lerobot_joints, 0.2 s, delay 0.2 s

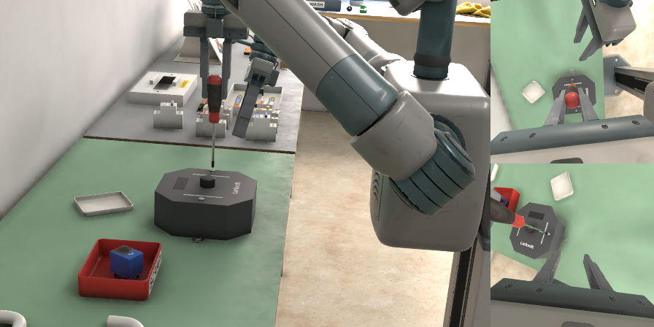R joints 102 79 -79 140 -75 78 57, 417 -294 975, 24 33 -91, 15 -94 -31, 58. L joints 131 -7 -101 82 -46 82 -7, 462 -179 1095, -1 0 -100, -100 -1 1, 28. Torso joints 589. Base. Camera 276 1380 1512, 7 -94 -34, -99 -9 5
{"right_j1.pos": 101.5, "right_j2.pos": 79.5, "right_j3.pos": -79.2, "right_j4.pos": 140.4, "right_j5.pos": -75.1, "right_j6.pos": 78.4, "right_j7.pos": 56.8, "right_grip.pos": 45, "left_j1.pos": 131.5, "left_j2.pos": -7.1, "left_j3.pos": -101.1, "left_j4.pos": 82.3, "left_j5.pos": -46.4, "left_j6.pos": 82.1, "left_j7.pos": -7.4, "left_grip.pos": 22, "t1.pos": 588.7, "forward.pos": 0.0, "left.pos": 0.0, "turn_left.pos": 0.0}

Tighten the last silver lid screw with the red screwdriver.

{"right_j1.pos": 101.5, "right_j2.pos": 79.5, "right_j3.pos": -79.2, "right_j4.pos": 140.4, "right_j5.pos": -75.1, "right_j6.pos": 78.4, "right_j7.pos": 56.8, "right_grip.pos": 45, "left_j1.pos": 140.7, "left_j2.pos": -9.6, "left_j3.pos": -113.3, "left_j4.pos": 82.6, "left_j5.pos": -33.2, "left_j6.pos": 74.1, "left_j7.pos": 44.9, "left_grip.pos": 0, "t1.pos": 589.1, "forward.pos": -0.1, "left.pos": 0.2, "turn_left.pos": 0.0}
